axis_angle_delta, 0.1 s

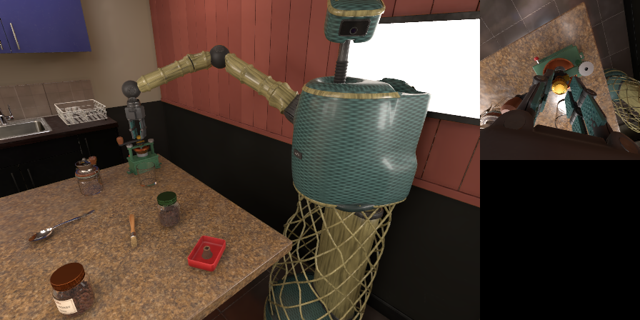R 826 -555 200, 0 0 -100, -95 32 0, 32. Base. Camera 730 838 637, -29 -86 -41, -95 32 0

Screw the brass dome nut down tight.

position: 0.0 0.0 0.0; rotation: 0.00 0.00 1.00 27.5
base: 0.0 0.0 0.0
